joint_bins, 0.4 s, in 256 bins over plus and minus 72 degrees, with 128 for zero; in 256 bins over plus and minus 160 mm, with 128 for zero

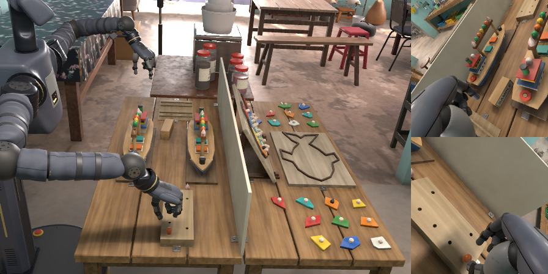R joints 80 86 -89 99 85 -44 4, 515 -469 96, 0 0 -100, 98 18 0, 16, tips 16 25 124, 15 69 126, 6 43 74, -10 40 66, -22 39 60. L joints 113 86 -97 122 102 -66 -4, 435 312 243, 0 0 -100, -77 64 0, 47, tips 15 -4 124, 15 -89 125, 7 -43 74, -10 -40 66, -21 -39 59. Torso joints 652. Camera 467 -1463 914, 13 87 -48, 99 -11 6

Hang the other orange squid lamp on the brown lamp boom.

125 127 127 124 130 132 125 44 128 128 128 128 128 128 128 128 128 128 128 128 128 128 128 128 128 128 128 128 128 128 123 128 128 128 128 128 128 128 128 128 128 128 128 128 128 128 128
